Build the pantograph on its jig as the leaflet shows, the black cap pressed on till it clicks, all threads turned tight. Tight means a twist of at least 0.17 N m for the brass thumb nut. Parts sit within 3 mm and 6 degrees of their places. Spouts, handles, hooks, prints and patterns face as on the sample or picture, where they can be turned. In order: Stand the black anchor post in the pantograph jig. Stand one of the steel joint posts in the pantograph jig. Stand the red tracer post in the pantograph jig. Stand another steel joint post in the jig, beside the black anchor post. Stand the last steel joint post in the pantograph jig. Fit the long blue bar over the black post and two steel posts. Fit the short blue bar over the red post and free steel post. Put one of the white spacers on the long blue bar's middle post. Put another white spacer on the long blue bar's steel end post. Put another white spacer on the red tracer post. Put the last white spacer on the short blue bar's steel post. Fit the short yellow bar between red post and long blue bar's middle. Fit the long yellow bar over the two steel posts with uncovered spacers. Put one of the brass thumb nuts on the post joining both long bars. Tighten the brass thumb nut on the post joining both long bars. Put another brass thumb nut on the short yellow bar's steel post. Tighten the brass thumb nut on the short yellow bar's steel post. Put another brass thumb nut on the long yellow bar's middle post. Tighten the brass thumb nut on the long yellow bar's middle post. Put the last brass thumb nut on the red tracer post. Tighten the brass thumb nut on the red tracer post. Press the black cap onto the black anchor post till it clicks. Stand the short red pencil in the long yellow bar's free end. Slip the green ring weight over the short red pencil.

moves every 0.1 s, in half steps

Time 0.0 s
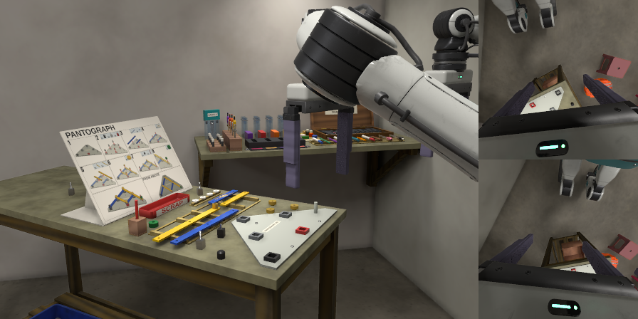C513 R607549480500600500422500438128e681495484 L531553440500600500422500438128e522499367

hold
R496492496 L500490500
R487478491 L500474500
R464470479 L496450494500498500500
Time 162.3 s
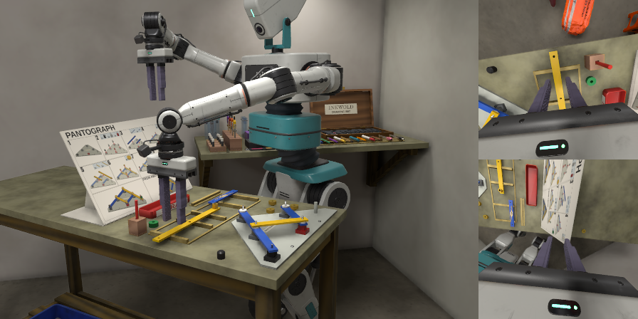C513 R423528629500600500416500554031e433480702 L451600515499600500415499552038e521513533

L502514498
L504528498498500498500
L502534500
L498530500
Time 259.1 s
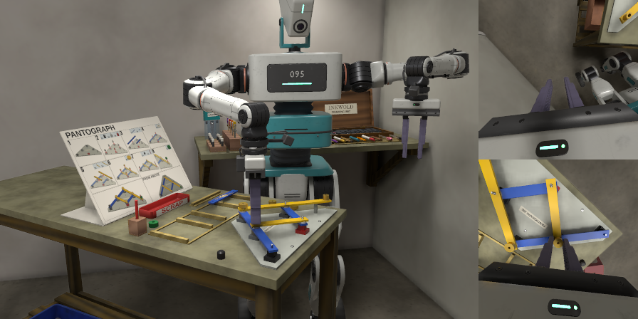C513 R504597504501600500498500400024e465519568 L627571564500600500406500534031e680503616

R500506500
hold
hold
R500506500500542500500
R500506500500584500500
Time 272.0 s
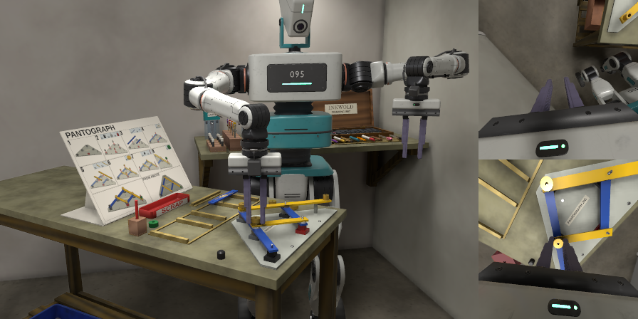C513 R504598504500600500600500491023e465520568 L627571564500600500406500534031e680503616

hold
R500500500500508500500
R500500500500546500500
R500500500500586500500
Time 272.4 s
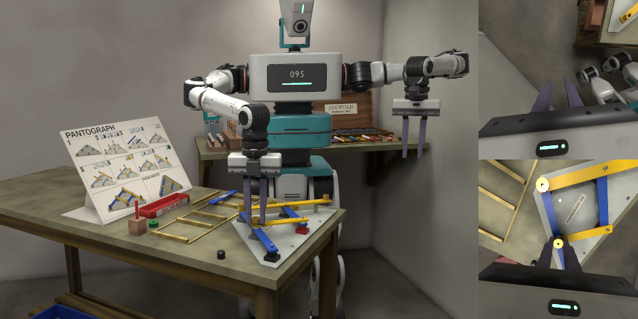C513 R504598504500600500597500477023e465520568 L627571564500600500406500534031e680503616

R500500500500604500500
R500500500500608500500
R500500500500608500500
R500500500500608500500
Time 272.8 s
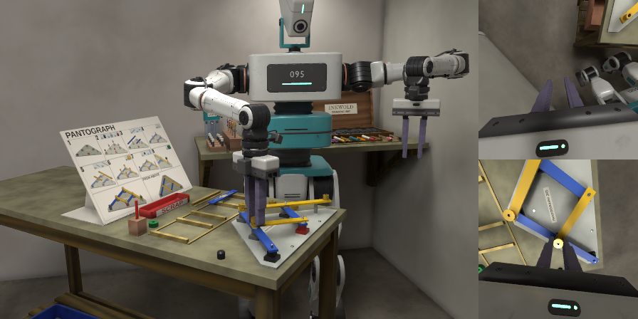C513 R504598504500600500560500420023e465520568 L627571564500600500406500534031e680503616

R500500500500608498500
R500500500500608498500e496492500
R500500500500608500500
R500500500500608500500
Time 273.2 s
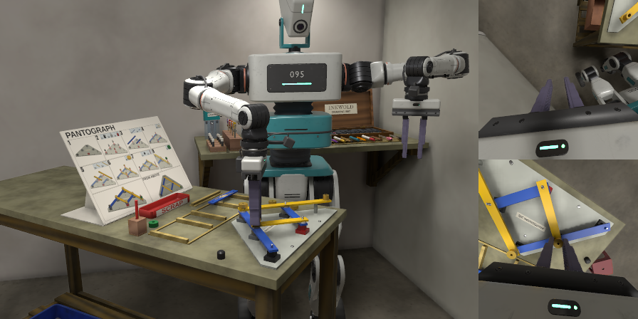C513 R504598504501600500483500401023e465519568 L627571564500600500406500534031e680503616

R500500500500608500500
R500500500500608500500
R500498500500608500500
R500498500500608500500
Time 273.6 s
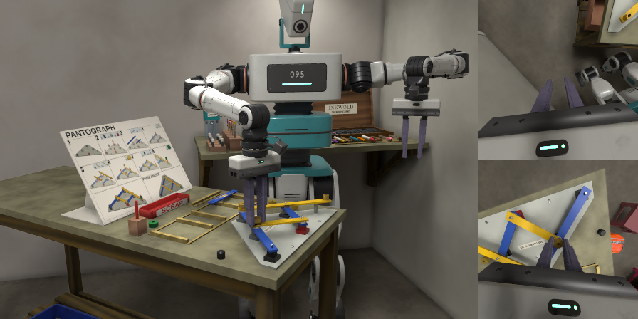C513 R504598504500600500412500453023e465519568 L627571563500600500406500534031e680503616

R498498500500608500500
R498498500500608500500
R498498500500610500500
R500498500500610500500
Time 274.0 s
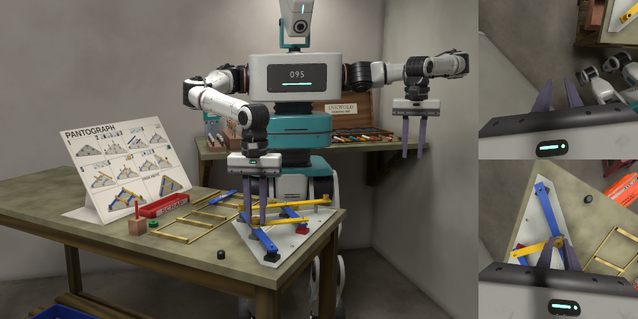C513 R504598504501600500406501533023e465519568 L627571563500600500406500534031e680503616

R500498500502608500500
R498498500502608500500
R498500500500608502500
R500500500500608502500
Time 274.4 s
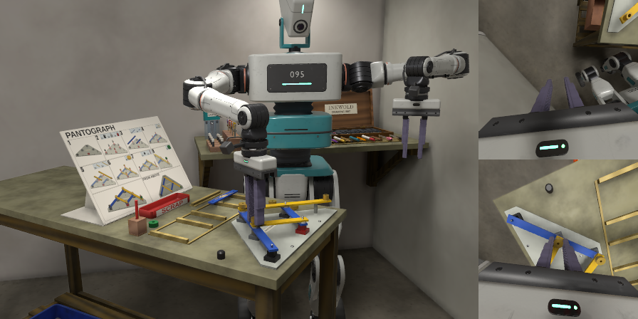C513 R504598504501600500459501591023e465519568 L627571563500600500406500534031e680503616

R500500500502608500500
R500498500502608500500
R500498500500608500500
R500498500500602502511
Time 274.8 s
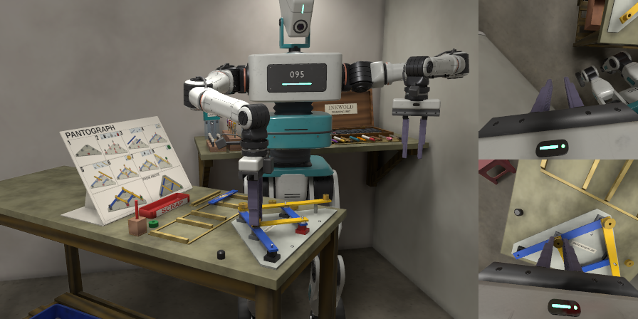C513 R504598504501600500529500596023e465520568 L627571563500600500406500534031e680503616

R498498500500564500500
R498498500500522500500
hold
R502500500
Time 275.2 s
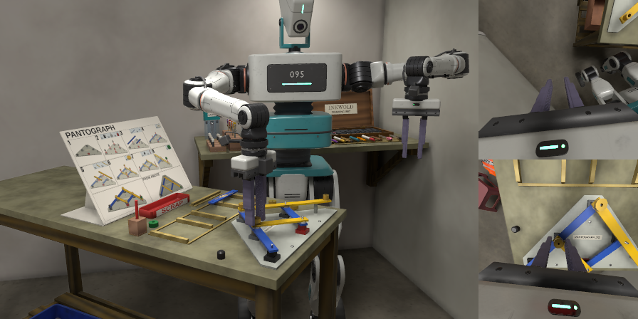C513 R504597504500600500563500578034e465520568 L627571564500600500406500534031e680503616

hold
hold
hold
R500500500500454500500
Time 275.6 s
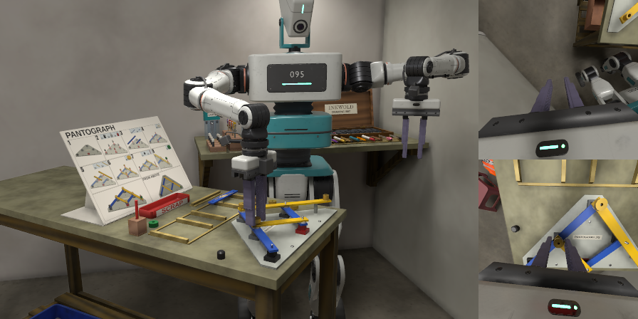C513 R504597504500600500559500581034e465520568 L627571564500600500406500534031e680503616

R500500500500408500500
R500500500500392500500
R500500500500392500500
R500500500500392500500
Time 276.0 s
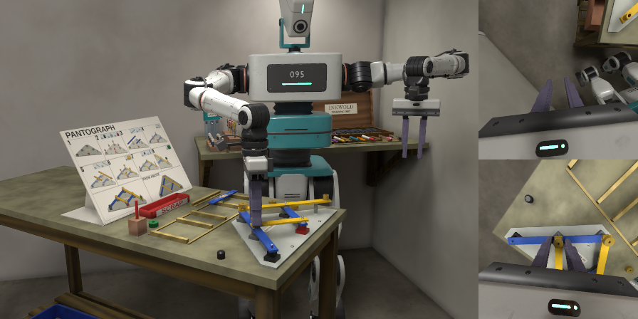C513 R504597504500600500483500599034e465520568 L627571564500600500406500534031e680503616

R500500500500390500500
R500500500498390500500
R500500500498392500500
R500500500500392500500
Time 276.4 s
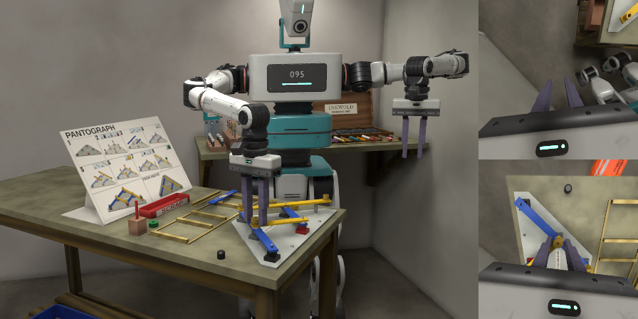C513 R504598504500600500422500563034e465520568 L627571564500600500406500534031e680503616

R500500500500390500500
R500500500500390500500
R500500500500390500500
R500500500500390500500
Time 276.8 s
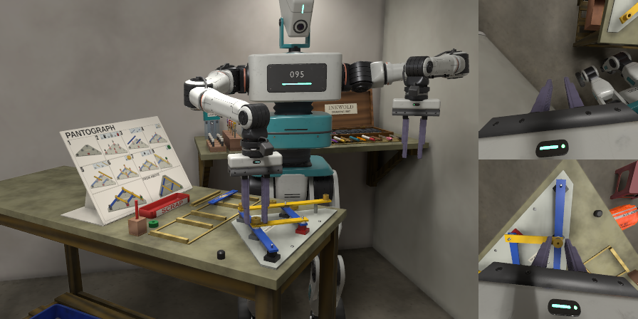C513 R504598504500600500403500475034e465520568 L627571564500600500406500534031e680503616

R500500500498392500500
R500500500498392500500
R500500500500390500500
R500500500500390500500
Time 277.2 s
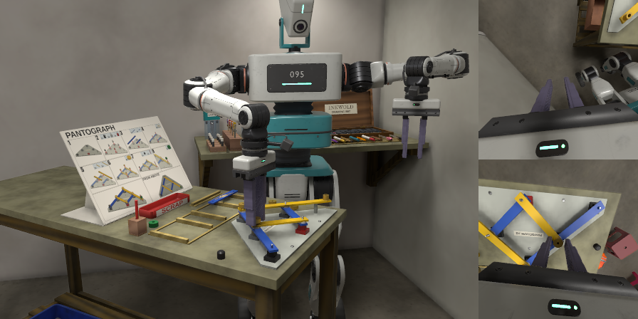C513 R504598504500600500443500418034e465520568 L627571564500600500406500534031e680503616

R500500500500392500500
R500500500500392500500
R500500500500390500500
R500500500500390500500
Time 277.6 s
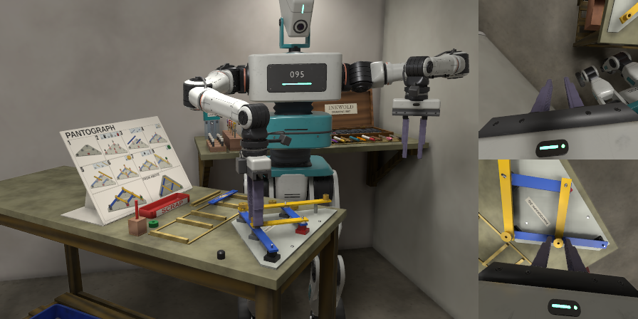C513 R504598504501600500532500405034e465520568 L627571564500600500406500534031e680503616

R500500500500392500500
R500500500500392500500
R500500500500390500500
R500500500500390500500
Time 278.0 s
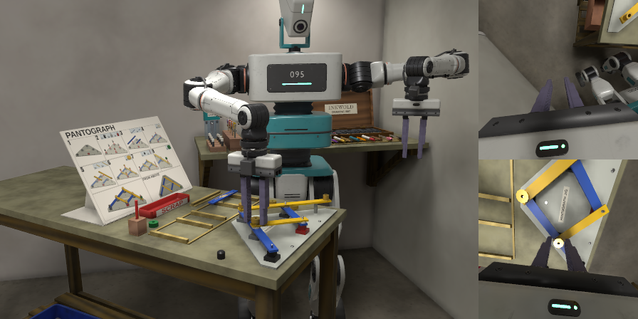C513 R504598504501600500591499459034e465520568 L627571564500600500406500534031e680503616

R500500500498390500500
R500500500498392500500
R500500500500400502500
R500500500500436502500
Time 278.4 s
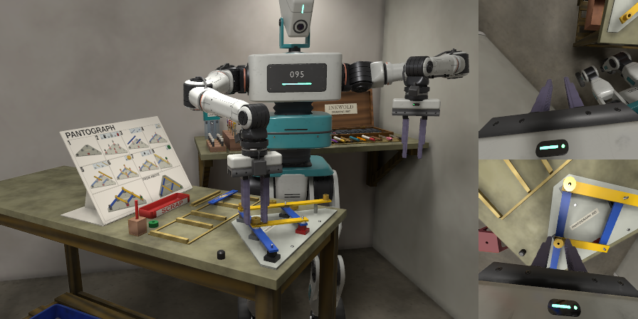C513 R504598504500600500595500532034e465520568 L627571564500600500406500534031e680503616

R500500500500476500500
hold
R500500500500502500484
hold
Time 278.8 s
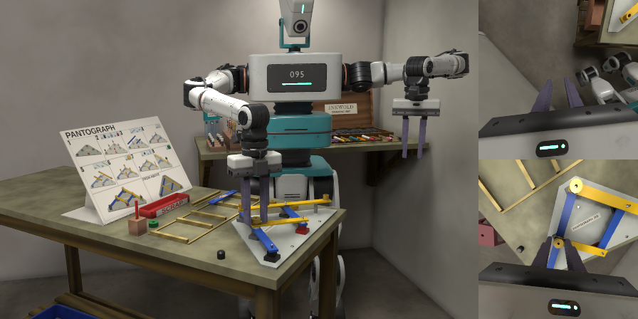C513 R504598504500600500593500536033e465520568 L627571564500600500406500534031e680503616

hold
hold
R500500500500506500500
R500500500500544500500
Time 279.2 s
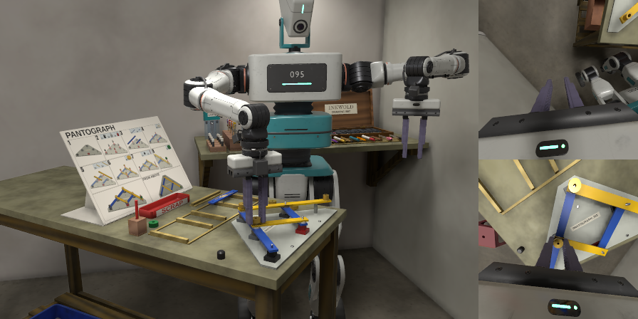C513 R504598504500600500594500534024e465520568 L627571564500600500406500534031e680503616

R500500500500586500500
R500500500500606500500e500494500
R500500500500610500500
R500500500500610500500
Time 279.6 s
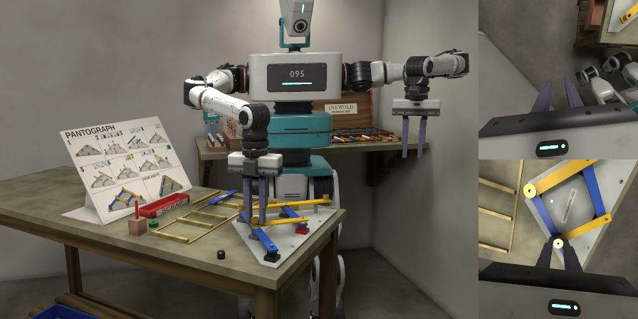C513 R504598504500600500593500463024e465519568 L627571563500600500406500534031e680502616

R500500500500608500500
R500500500500608500500
R498500498500610498500
R498500500500610498500
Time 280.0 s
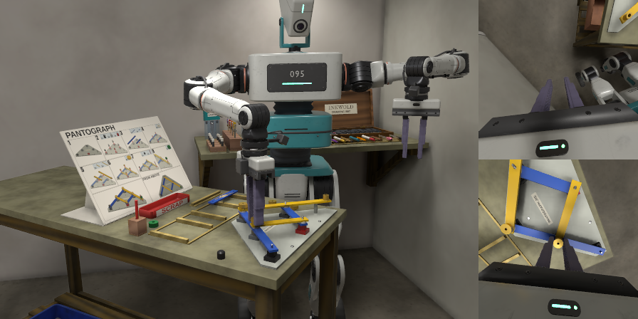C513 R504598504501600500527500404024e465519568 L627571564500600500406500534031e680502616

R500500500500610500500
R500500500500608500500
R500500500500608500500
R500500500500610500500
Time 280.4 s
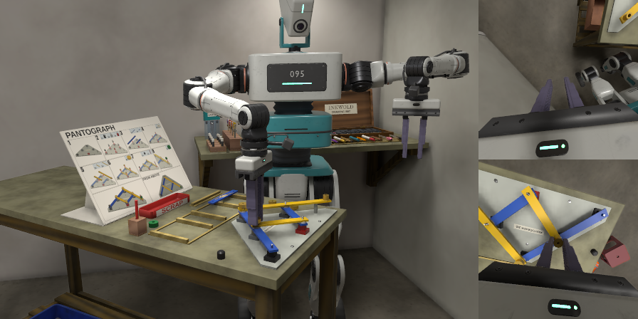C513 R504598504500600500448500415023e465520568 L627571564500600500406500534031e680502616

R500500500500610500500
R500500498500610500500
R500500498500610500500
R500500498500608500500
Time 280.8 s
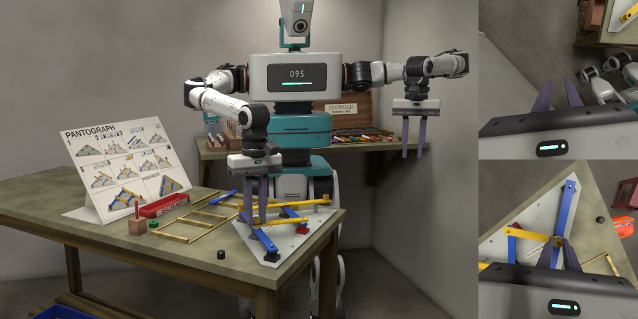C513 R504598504500600500402500480023e465520568 L627571564500600500406500534031e680502616

R500500498500608500500
R500500498500610500500
R500500498500610500500
R498500498500610500500e500492498
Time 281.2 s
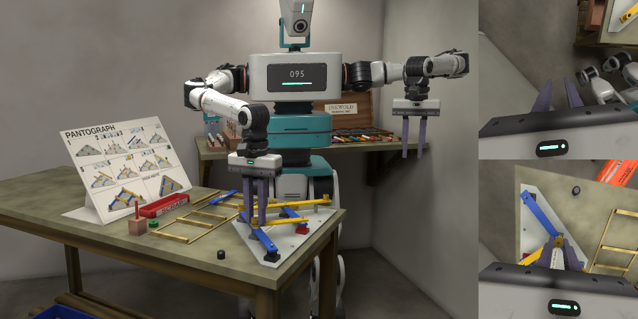C513 R504598504501600501419500559023e465520568 L627571564500600500406500534031e680502616

R498500498500610502500
R498500500500608502500
R498500500498608502500
R498500500500610500500
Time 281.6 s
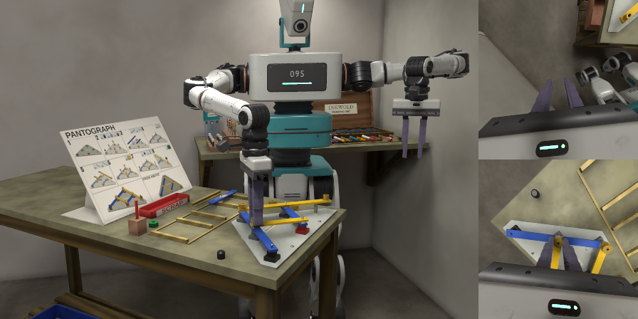C513 R504598504500600500487500599023e465519568 L627571564500600500406500534031e680502616

R498500500500610500500
R498500500500610500500
R498500500502602502511
R498500500502564500500
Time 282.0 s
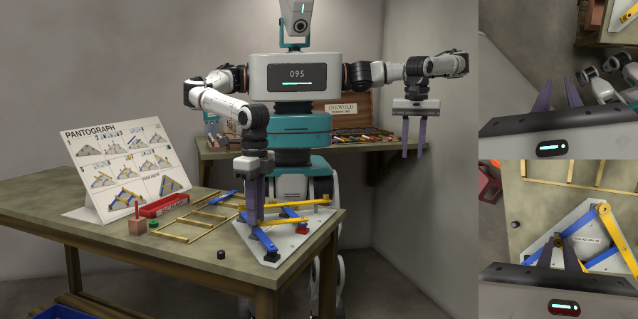C513 R504598504501600500559500580023e465519568 L627571564500600500406500534031e680502616

hold
hold
hold
R502500500500500502500
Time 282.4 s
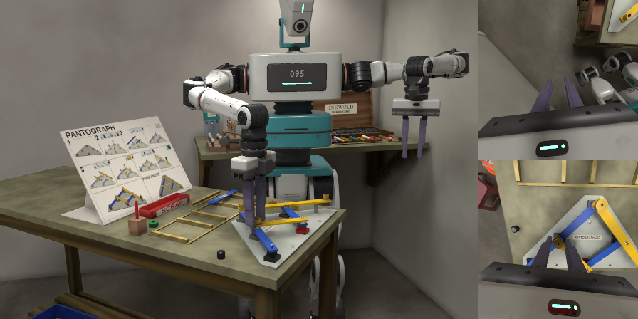C513 R504598504501600500562500578034e465520568 L627571564500600500406500534031e680502616

hold
hold
hold
R500500500500454500500
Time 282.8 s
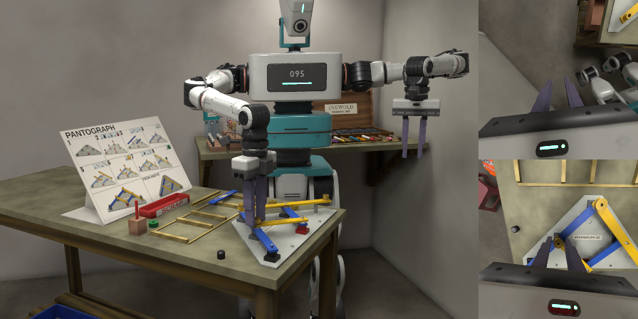C513 R504598504500600500559500581034e465519568 L627571564500600500406500534031e680502616

R502500500500410500500
R500500500500394500500
R500500500500394500500
R500500500500394500500
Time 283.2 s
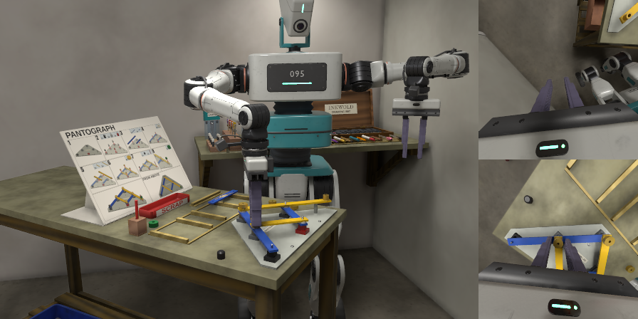C513 R504598504500600500485500599034e465519568 L627571564500600500406500534031e680502616

R500500500500394500500
R500500500500392500500
R500500500500392500500
R500500500500394500500
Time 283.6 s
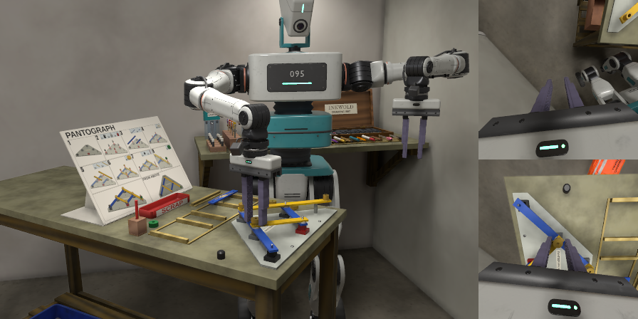C513 R504598504500600500424500565034e466519568 L627571564500600500406500534031e680502616

R500500500500394500500
R500500500500392500500
R500500500500392498500
R500500500500394498500
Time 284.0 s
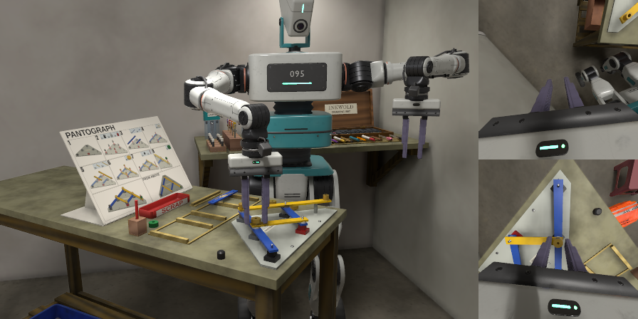C513 R504598504500600500400500490034e465520568 L627571564500600500406500534031e680502616

R500500500498394500500
R500500500498394500500
R500500500500394500500
R500500500500392500500
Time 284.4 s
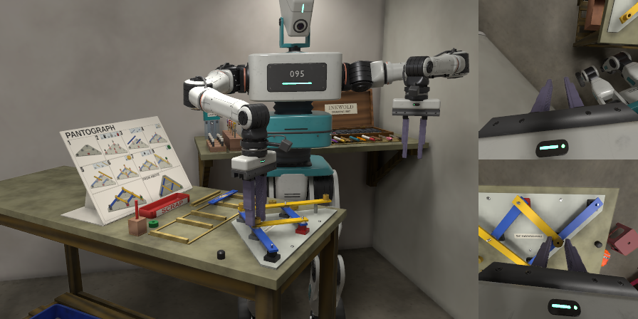C513 R504598504500600500438500422034e465520568 L627571564500600500406500534031e680502616

R500500500500392500500
R500500500500394500500
R500500500500394500500
R500500500500392500500
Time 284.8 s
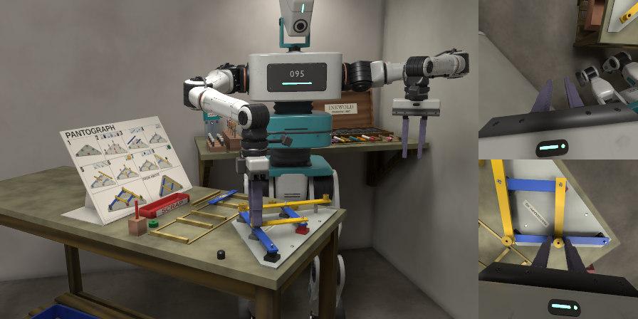C513 R504598504500600500523500403034e465520568 L627571564500600500406500534031e680502616

R500500500500392500500
R500500500500394500500
R500500500500394500500
R500500500500394500500
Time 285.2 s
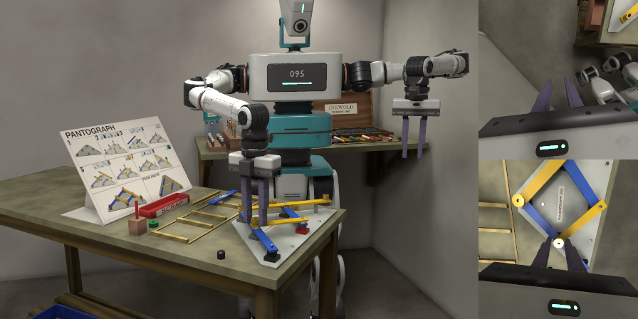C513 R504598504501600500586500449034e465520568 L627571564500600500406500534031e680502616

R500500500498400500500
R500500500498438500500
R500500500500478500500
hold
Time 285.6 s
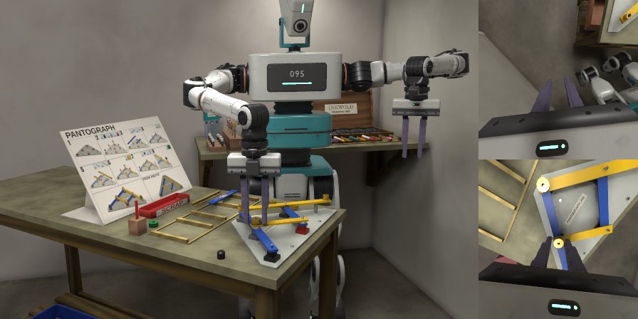C513 R504598504501600500599499485034e465520568 L627571564500600500406500534031e680502616

R500500500500500500484
R500500500
hold
hold
hold
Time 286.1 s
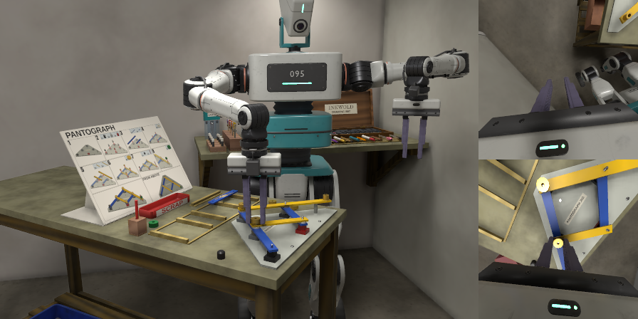C513 R504598504501600500599499485025e465520568 L627571564500600500406500534031e680502616

hold
R500500500500508500500
R500500500500544500500
R500500500500584500500
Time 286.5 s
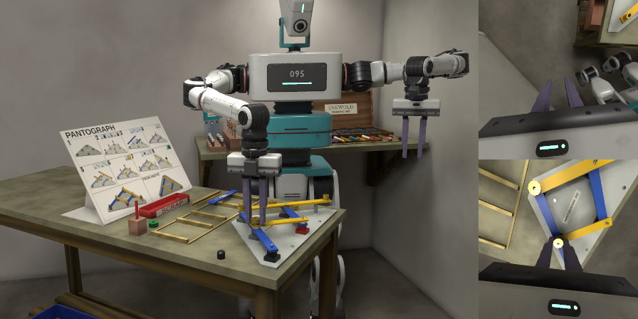C513 R504598504500600500593499463024e465520568 L627571564500600500406500534031e680502616

R500500500500602500500
R500500500502604500500
R500500500500606500500
R500500500500606500500
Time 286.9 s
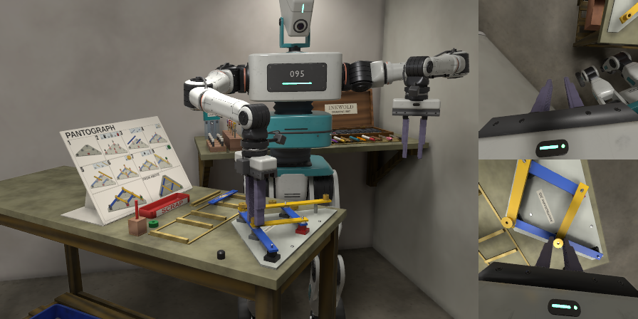C513 R504598504500600500539500408024e465520568 L627571564500600500406500534031e680502616

R500500500500604500500
R500500500500606500500
R500500500500606500500e498490500
R500500498500606500500
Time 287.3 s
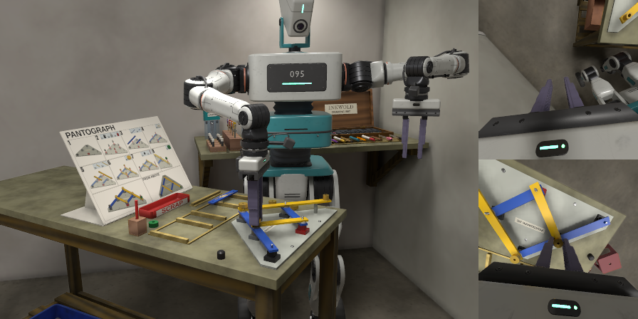C513 R504598504500600500462500408024e465519568 L627571564500600500406500534031e680503616

R500500498500606500500
R498500500500604500500
R498500500498604500500
R498498500500606500500
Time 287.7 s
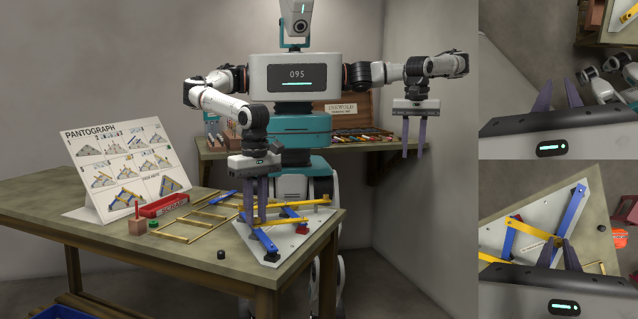C513 R504598504501600500407501462024e465519568 L627571564500600500406500534031e680503616

R500498500500606500500
R500500500500606502500
R500500500500606502500
R498498500502606500500
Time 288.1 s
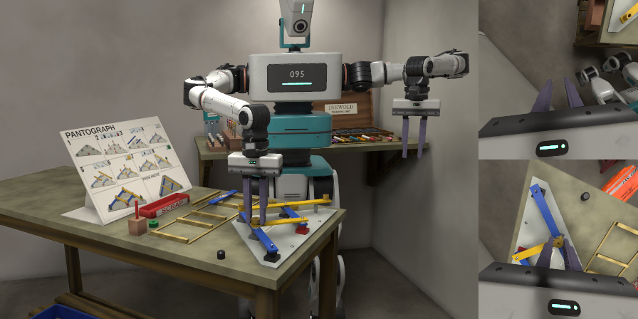C513 R504598504500600500408500540024e465519568 L627571564500600500406500534031e680503616

R498498500500606500500
R498500500500606500500
R500500500500604500500
R500498500502604500500
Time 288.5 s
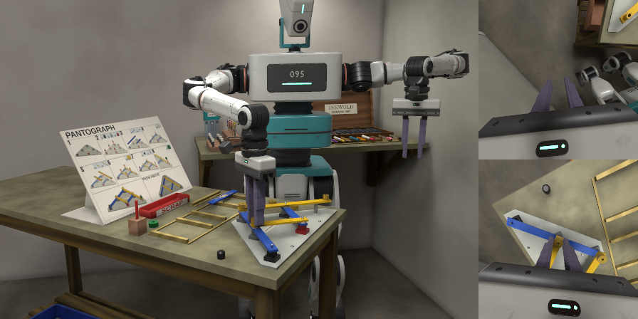C513 R504598504501600499464501593024e465519568 L627571564500600500406500534031e680503616

R500498500502606500500
R500498500500606500500
R500498500500606502500
R500498500502598500510
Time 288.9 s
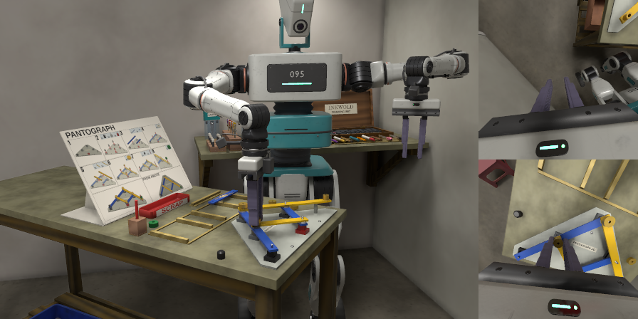C513 R504598504500600500532500595024e465519568 L627571564500600500406500534031e680503616

R500498500500562500500
hold
R500500500500502500500
hold
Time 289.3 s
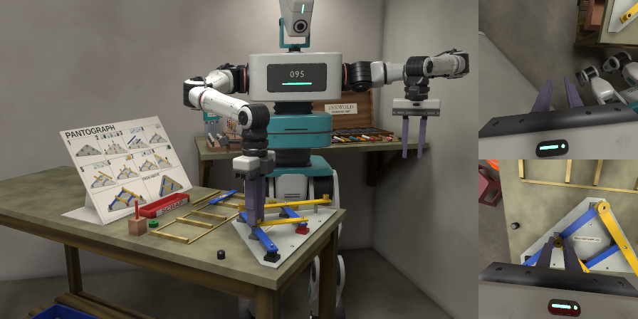C513 R504598504501600500557500582024e465520568 L627571564500600500406500534031e680503616

hold
hold
hold
hold
hold
